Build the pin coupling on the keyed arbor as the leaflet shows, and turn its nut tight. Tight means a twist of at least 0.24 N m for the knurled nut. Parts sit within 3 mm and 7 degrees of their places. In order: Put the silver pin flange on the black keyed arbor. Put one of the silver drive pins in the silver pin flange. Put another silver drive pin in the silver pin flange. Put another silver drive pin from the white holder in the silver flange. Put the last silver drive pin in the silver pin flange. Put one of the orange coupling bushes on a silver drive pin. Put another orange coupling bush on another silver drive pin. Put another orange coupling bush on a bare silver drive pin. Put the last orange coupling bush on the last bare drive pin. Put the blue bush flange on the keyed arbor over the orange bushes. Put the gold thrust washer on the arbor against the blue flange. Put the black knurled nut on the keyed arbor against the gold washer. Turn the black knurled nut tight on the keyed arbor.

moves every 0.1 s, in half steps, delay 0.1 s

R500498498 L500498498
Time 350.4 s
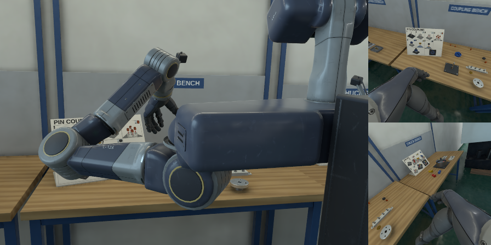C512 R631563492455567558586515549096t515488623i521606624m504606625r487607622l472604602e681579423 L496554477549582530572481434096t515512623i521394624m504394625r487393622l472396602e441557408

R500492498 L500494498
R500480498e500482502 L500480498e500482500
R500468498e500468498 L499466496e500468500
R501464496e499464496 L501462496e500464500
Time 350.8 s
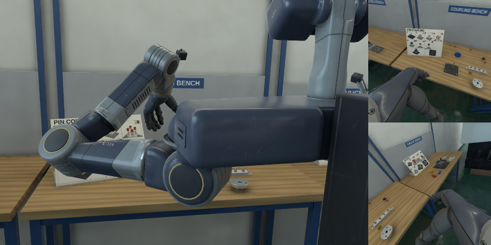C512 R631560493455567558586515549096t515488623i521606624m504606625r487607622l472604602e682577424 L496551477549582530572481434096t515512623i521394624m504394625r487393622l472396602e441555408

R501470496e500474498 L501472496e500472500
L500486498
hold
hold
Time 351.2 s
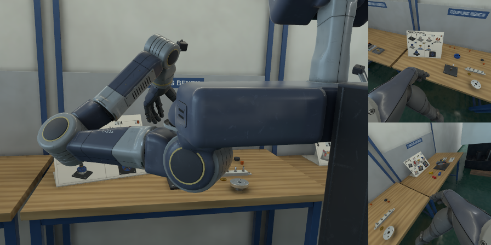C512 R632556492455567558586515549096t515488623i521606624m504606625r487607622l472604602e681571423 L496546477549582530572481434096t515512623i521394624m504394625r487393622l472396602e441549408

hold
R499498496
hold
B505499500
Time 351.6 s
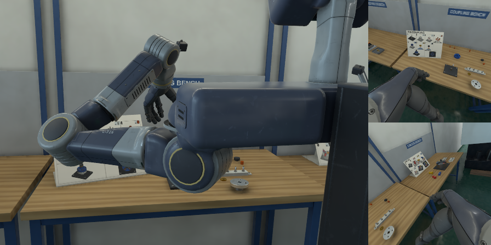C512 R631556492455567558586515549096t515488623i521606624m504606625r487607622l472604602e681571423 L496546477549582530572481434096t515512623i521394624m504394625r487393622l472396602e441549408

B513496500
B523494500
B531492500
B539490500
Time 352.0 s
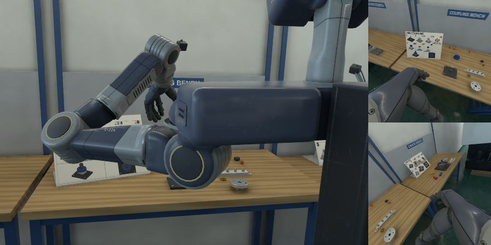C512 R632555498455567559586515549096t515488623i521606624m504606625r487607622l472604602e682571429 L496546483549582530572482434096t515512623i521394624m504394625r487393622l472396602e441549414

B545487501
B551486501
B554486500
B556485500
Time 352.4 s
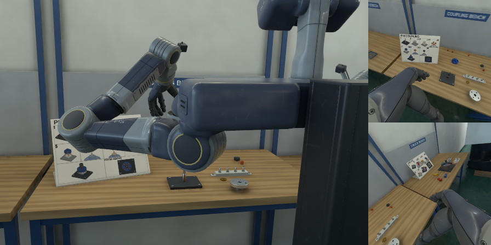C512 R632556521455567558586515549096t515488623i521606624m504606625r487607622l472604602e682571449 L496546505549582530573481434096t515512623i521394624m504394625r487393622l472396602e442549433

B557485501
B556485501
B553486500
B549487500
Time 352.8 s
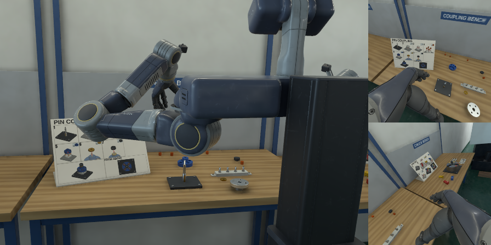C512 R632556547455568558586515549096t515488623i521606624m504606625r487607622l472604602e682571475 L496546531549582530573481434096t515512623i521394624m504394625r487393622l472396602e442549459

B544488500
B537490500
B529492500
B520495500
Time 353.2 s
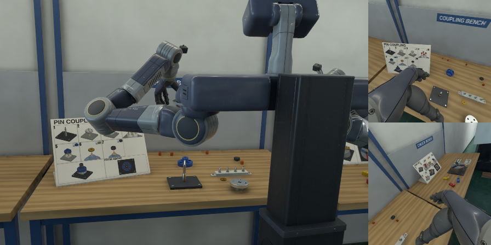C512 R633556566454568558586515549096t515488623i521606624m504606625r487607622l472604602e683571495 L497546550549582530573481434096t515512623i521394624m504394625r487393622l472396602e442549479

B511497500
hold
hold
hold
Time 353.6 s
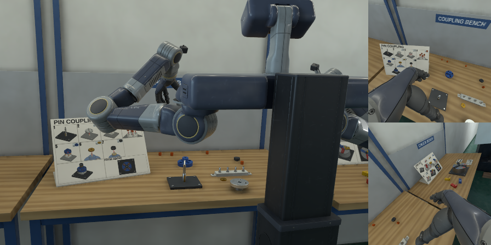C512 R633556570454567558586515549096t515488623i521606624m504606625r487607622l472604602e683571501 L497546554549582530573481434096t515512623i521394624m504394625r487393622l472396602e442549485

hold
hold
hold
hold
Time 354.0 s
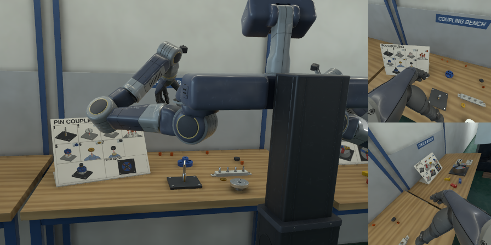C512 R632556570455568558586515549096t515488623i521606624m504606625r487607622l472604602e683571501 L497546554549582530573481434096t515512623i521394624m504394625r487393622l472396602e442549485

hold
hold
Lr500501500
Li501500500m501500500r500518501l500505503
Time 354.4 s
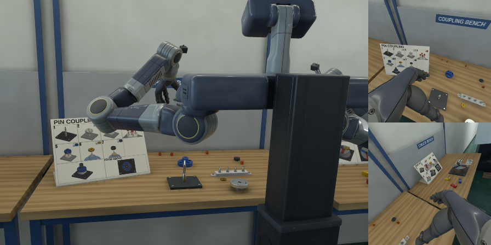C512 R633556570455567558586515549096t515488623i521606624m504606625r487607622l472604602e683571501 L497546554549582530573481434096t515512623i521394624m504394625r487393622l472396602e442549485

Li502500500r501547490l503533506
Li502500500m502500500r502561461l507560489
Lr502541450l507555459
Lr501515460l502526455
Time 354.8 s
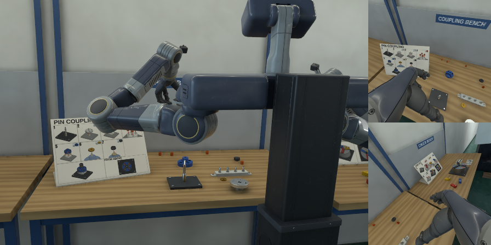C512 R633556570455567558586515549096t515488623i521606624m504606625r487607622l472604602e683571501 L497546554549582530573481434096t515512623i523395624m506394625r489454595l477448600e442549485

Lr501502482l501504472
Ll500500493
Lr500500498l501500498
Ri499500500m500495500r500499500 Ll501500498
Ri497500500m500471496r500482501l500495503 Ll500499498
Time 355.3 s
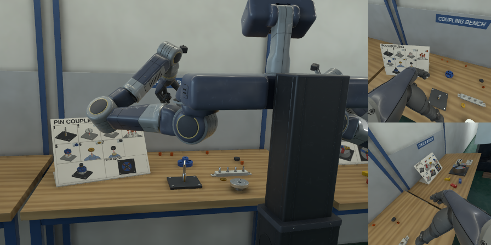C512 R633556570455567558586515549096t515488623i521606624m504606625r487607622l472604602e683571501 L497546554549582530573481434096t515512623i523394624m506394625r490460567l479462562e442549485

Ri496500500m501447477r501452490l503467506
Ri495500500m502449460r502439461l507440489
Rm502472457r502459450l507445459
Rm501491473r501485464l502474455
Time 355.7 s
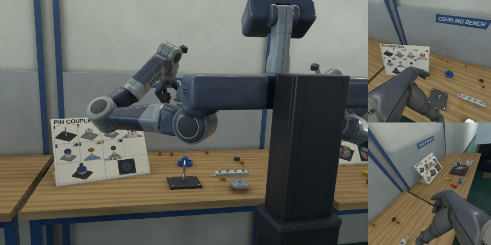C512 R633556570455567558586515549076t515488623i517605624m505552601r488555607l476565607e683571501 L497546554549582530573481434096t515512623i523394624m506394625r490460566l478461560e442549485

Rm500499490r501498483l501496472
Rm500499497l500500493
Rr500501496l501500498
Rr500500498l501500498
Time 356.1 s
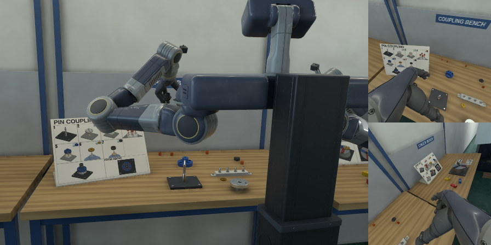C512 R633556570455567558586515549072t515488623i515605624m506544575r490540569l479538562e683571501 L497546554549582530573481434096t515512623i523394624m506394625r490460566l478461560e442549485

Rr500500498
Rr500500499l500500499 L510510500500506502500t500498501i500503501m500501500e497494492
Rl500501499 L531530503501518508500t500492502i500506502m500504501r500500498l501500498e494492491
L552552505502530514500t500498501i500503501m500501500r501500500l501500500e500512502
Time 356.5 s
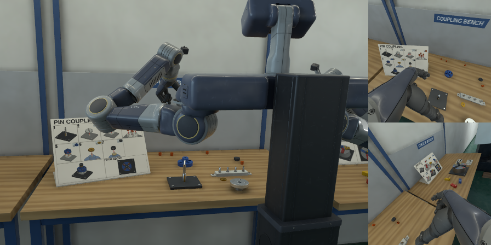C512 R632556570455567558586515549071t515488623i515605624m506543574r490540566l479538560e683571501 L498548554549583529570482431096t515511623i523396625m506394625r490460566l478461560e442548484

L570572508505542519500i500499500m500501500e510534521
L583584510506548521500r500500501e515538530
L589588511504550522500e524548542
L591588508504552524500
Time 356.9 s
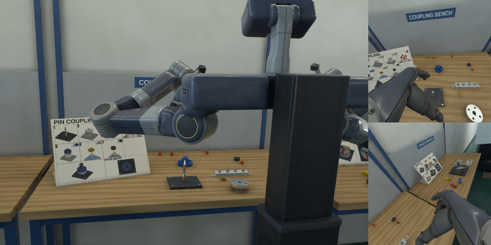C512 R633556570455567558586515549071t515488623i515605624m506543574r490540566l479539559e683571501 L514564556543589516547493412096t515509624i523397625m506396626r490460566l479461560e444553488

L591588508506552523500
L589588509506552521500
L589588509506552521500
L589588509506550523500e543518549
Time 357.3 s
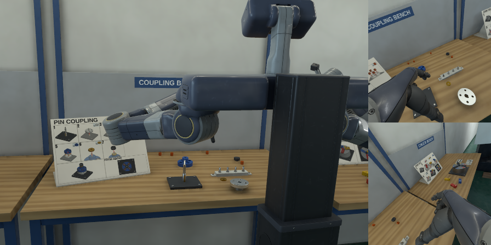C512 R633556570455567558586515549071t515488623i515605624m506543574r490540566l479539559e683571501 L534585558531595504509501400096t515510624i523397625m506396626r490460566l479461560e451562498

L589590511506550523500e546510551
L589590509506548521500e554514551
L589590509505542517500e557522549
L581586508505542517500e563518546
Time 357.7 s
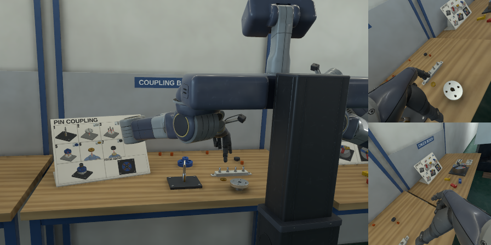C512 R633556570455567558586515549071t515488623i515605624m506543574r490540566l479539559e683571501 L553605560515599499471503404096t515510624i523397625m506396626r490460566l479461560e462566509

L570580506506548521500e558508540
L547566504505542517500e544504529
L519548503504524509500e520508511
L500530500503510504500
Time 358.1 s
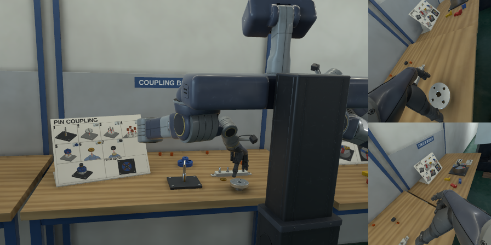C512 R633556570454567558586515549071t515488623i515605624m506543574r490540566l479539559e683571501 L566621561501600499442500418096t515510624i523397625m506396626r490460566l479461560e474568518

L498516498
L498508498
hold
hold
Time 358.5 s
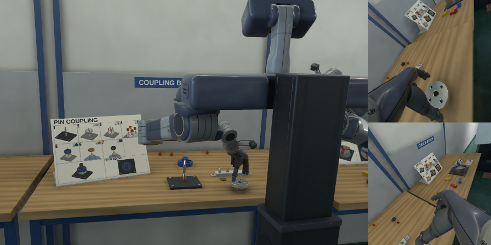C512 R633556570454567558586515549071t515488623i515605624m506543574r490540566l479539559e683571501 L566625561500600500440500420096t515510624i523397625m506396626r490460566l479461560e475570518

hold
hold
L498500498
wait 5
L497496496
L497496494
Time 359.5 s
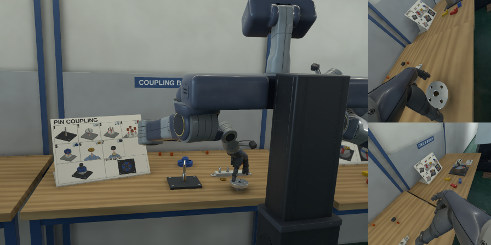C512 R633556570454567558586515549071t515488623i515605624m506543574r490540566l479539559e683571501 L566625561500600500441500420096t515510624i523397625m506396626r490460566l479461560e474570518

hold
hold
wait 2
L500502498t500499501
L500516500t500493501i500503500m500504500
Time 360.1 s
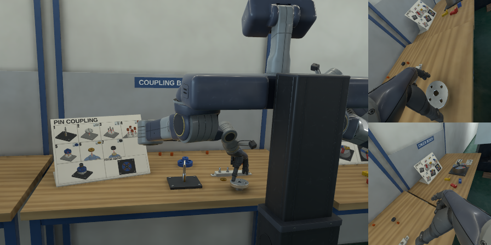C512 R633556570454567558586515549071t515488623i515605624m506543574r490540566l479539559e683571501 L566625561500600500441500420096t515510624i523397625m506396626r490460566l479461560e474570517

L498530502t500495501
L498534502t500496501m500504500
L498530500t500499500m500504500
L500518498m500504500
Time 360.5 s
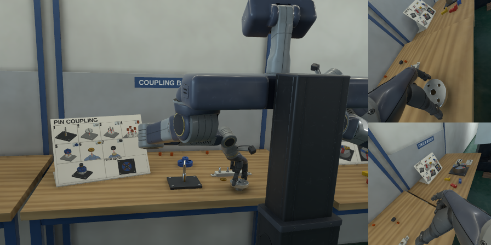C512 R633556570454567558586515549071t515488623i515605624m506543574r490540566l479539559e683571501 L566631562500600500441500420086t515504625i523404627m506401626r490460566l479461560e475573517

L499506496i501493498m500505500e500498502
Lt500498499i501492498m500505500
Lt500497500m500505500
R498498498 Lt500496500m500505500
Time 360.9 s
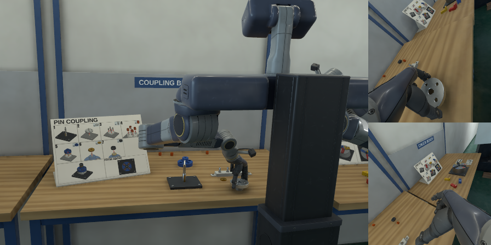C512 R633556570454567558586515549071t515488623i515605624m506543574r490540566l479539559e683571501 L566633562500600500441500420084t515502625i524399626m506407625r490460566l479461560e475574517

Lt499496500m501500500
Lm500499500
Lt500494501i500503501m500504500l500500499
Lt501480501i499510503m500512499r500500497l500500498
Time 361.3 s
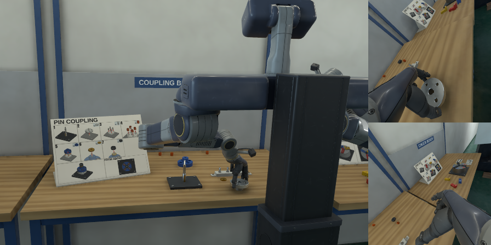C512 R633556570454567558586515549071t515488623i515605624m506543574r490540566l479539559e683571501 L566633562500600500441500420082t515499625i524397625m506407626r490460566l479461560e475574517

Lt502466497i499517503m500518497l500500497
Lt502464496i499515503m500520497r500500497l501500497
Lm500522496r500500497
Lt501466495i499512501r500500497l501499497
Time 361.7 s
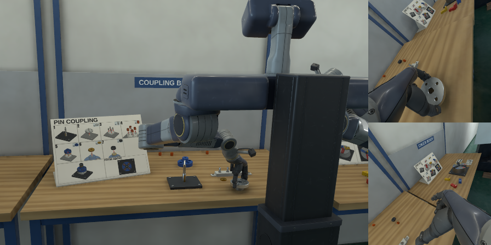C512 R633556570454567558586515549071t515488623i515605624m506543574r490540566l479539559e683571501 L566633562500600500441500420074t516495625i523405627m506408625r490460563l479461557e475574517

Lr500500497
Lt500466495r500500497l500500498
Li500510502m500522497r500499497l500500498
hold
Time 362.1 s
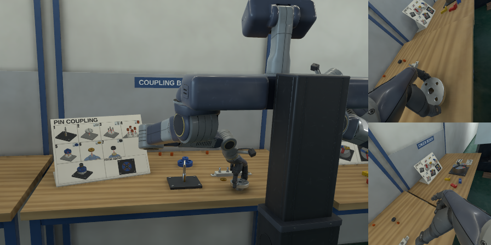C512 R633556570454567558586515549071t515488623i515605624m506543574r490540566l479539559e683571501 L566633562500600500441500420073t516495625i523406627m506408625r490460559l479460554e475574517

hold
Lr499499499l500499499
Rt500501500i500498501
R489512504500496498500t500509502i500485502e501496494 L496484499
R472532515501492496500t500513501i500484501e504496487 L492460499500502500500r500499499l500499499
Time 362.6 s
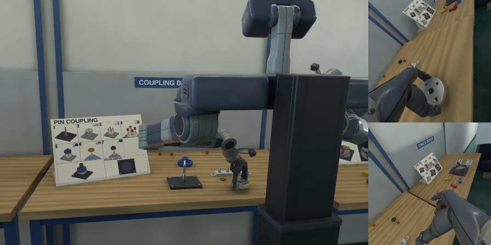C512 R633556570454567558586515549071t515488623i515605624m506543574r490540566l479539559e683571501 L566633562500600500441500420074t515495625i524405628m506408625r490459557l479459552e475574517

R454554528501486492500t500514501i500488500e494512503 L464440504500506500500
R438574539500480490500t500511500i500490500e483532519 L427430511500508500500
R429584547500478490500t500511500i500487500e476542527 L400426518500510500500
R426588550500476490500t500512500i500488500e467552530 L387430518500510500500
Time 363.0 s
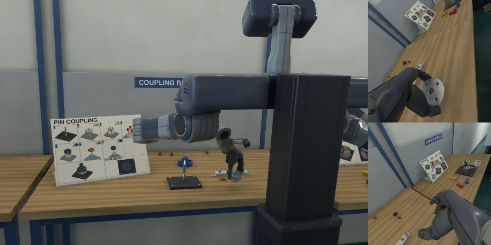C512 R624568576452570553581511558046t515504625i515587625m506543574r490540566l479539559e682574502 L558622563500600500438500422074t515496625i524406628m506408625r490458556l478458551e468567514

R426590550500476488500t500511500i500488500 L385430518500510500500
R427590547502476487500t500509500i500488500 L385430516500510500500
R429590547502476487500t500509500i500489500 L385432518500510500500
R428590549502476487500t500510500i500494500e468524536 L385434518500510500500
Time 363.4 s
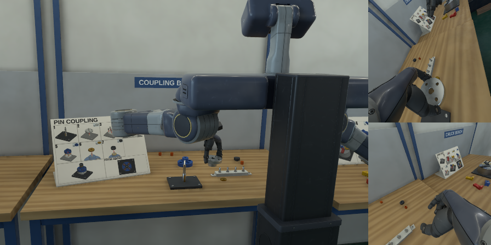C512 R608587588450574544570505572024t515518625i515570626m506543574r490540566l479539559e674584508 L533607568500600500432500427074t515496625i524406628m506408625r490458556l478458551e453558502

R428590549500478490500t500511500i500496500e465518541 L391452517500510500500
R428590549500482490500t500508498i501489497m500500499r500500499l500500499e459520544 L399480516500512500500
R433590546500480490500t500503500i500499500m500501500r500501500l500500501e459518542 L431508510500510500500
R439588543502476489500t500506498i501494498l500500499e464512537 L472526503498506500500
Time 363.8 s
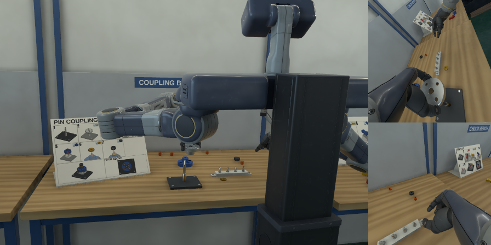C512 R592608599449579536557499582007t515530624i516561625m506543574r490540566l479539559e667588517 L510597572500600501426501433074t515496625i524406628m506408625r490458556l478458551e446557492

R461572529503480491500t501514496i502489496m500500497r500500497l500500498e474508525 L498528498
R486550511501490494500t500499501i500504501m500500501r500499500l501500500e485508507 L504518497500502502500
R498530500500496498500m500500501l500500501e493508497
R500516498t499493502r500500502 L501500496
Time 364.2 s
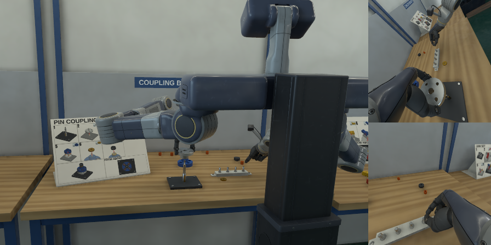C512 R583624605450582529545496589000t516538622i517554623m506544573r490540564l479539558e661591521 L506603573500600500424500435074t515496625i524406628m506408625r490458556l478458551e446561491

R502508498
Ri499501500
L500498500
hold
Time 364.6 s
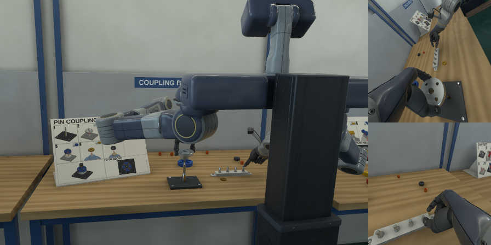C512 R583626605450582528544496590007t515531624i516563625m506544574r490540566l478539559e661592521 L506603573500600500424500435074t515496625i524406628m506408625r490458556l478458551e446561491

Lt502465496i498511501r500499500
hold
hold
hold
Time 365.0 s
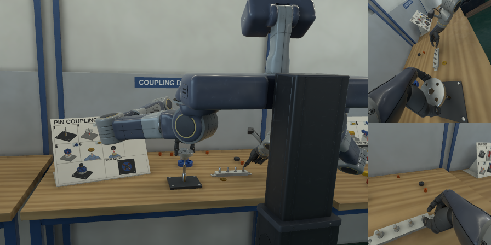C512 R583626605450582528544496590007t515531624i515563625m506544574r490540566l478539559e661592521 L506603573500600500424500435074t515496625i523406628m506409626r490457556l478458551e447561491

hold
Li499509501m500519497
L502496498
hold
L502498498
L502498498
hold
L502502498
L503512495
L505524495
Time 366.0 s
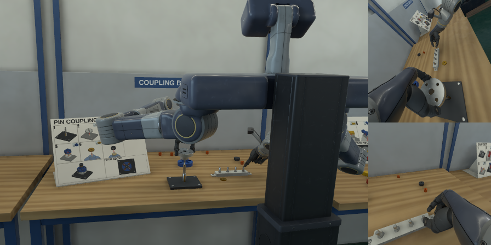C512 R583626605450582528544496590007t515531624i515563625m506544574r490540566l478539559e661592521 L506603573500600500424500435074t515497625i523406628m506409626r490457556l478458551e447561491

L504536497
L502546498e504522497
L500550498e506524499
L500546498e506524497
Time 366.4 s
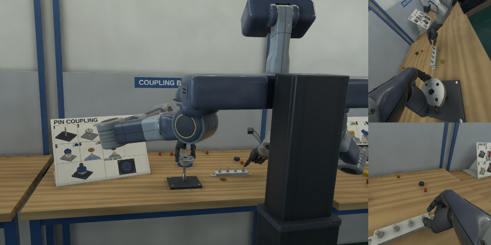C512 R583626605450582528544496590007t515531624i515563625m506544574r490540566l478539559e661592521 L507611573500600500424500435074t515497625i523406628m506409626r490457556l478458551e447565491

L500536498e506520499
R501498496 L499524496e504514499
L500514498e502508498
L502510498e502504502
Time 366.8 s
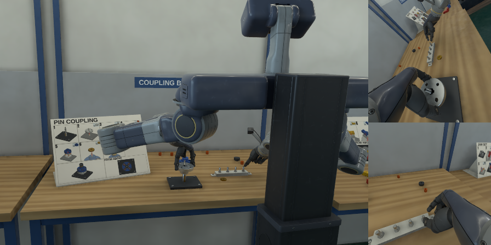C512 R583626605450582529544496590007t515531624i515563625m506544574r490540566l478539559e661592521 L507620573500600500424500435074t515497625i523406628m506409626r490457556l478458551e448570490

L502510498
L500514498
L500516498
L502518498
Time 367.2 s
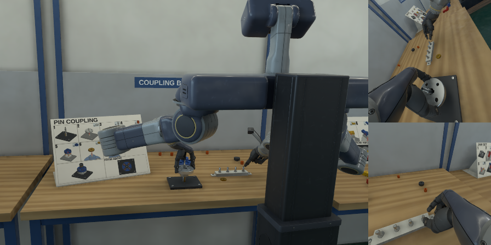C512 R583626605450582528544496590007t515531624i515563625m506544574r490540566l478539559e661592520 L507623573500600500424500435074t515497625i523406628m506409626r490457556l478458551e449571490

L502518498
L502514498
hold
hold
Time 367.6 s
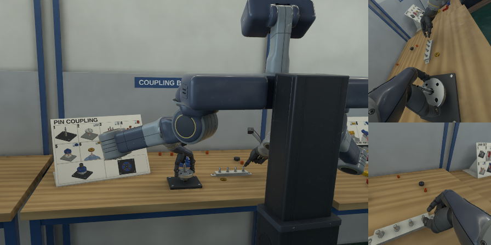C512 R583626605450582528544496590007t515531624i515563625m506544574r490540566l478539559e661592520 L507627573500600500424500435074t515497625i523406628m506409626r490457556l478458551e449574489

hold
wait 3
R491510504t500505500i500495500 L502504498t501481500i499504501m500510499
R481522507502500500500 L502506498t501500500i500499500m500501500
R485524505t500505500i501495500 L502508498t500501500i500498500m500499500
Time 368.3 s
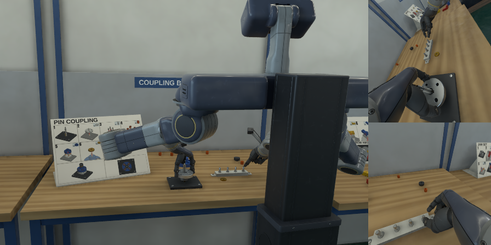C512 R582627605450582528544496589005t515532624i515562626m506544574r490540566l478539559e660592521 L507628573500600500424500435074t514497625i523407628m506409626r490457556l478458551e449574489

R494518501t500504500i501495500 L500506498t500502500m500497500
R500510498t500502500i501495500 Lt500503500m500496500
Rt500503499i500496499r500500499 L500500498t500508500i501495499m500490500r500501502l500501501
Rt501507498i501493497m500500497r500500497l501500498 L500500498t501508500i501491498m500491500r500500504l501503503
